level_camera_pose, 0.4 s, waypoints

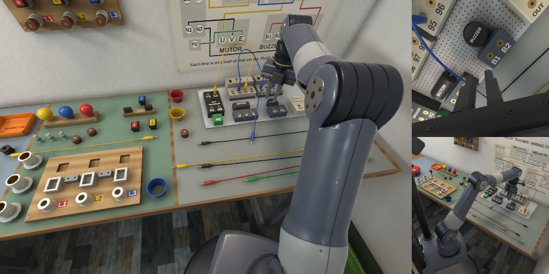R 241 450 540, -3 100 -6, 88 0 -47, 17. Base. Head 20 52. Camera 545, 0 79 61, 100 0 0
R560612385497600494588500453017 B500500500 E500500

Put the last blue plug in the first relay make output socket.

R554614372467588465573500432034
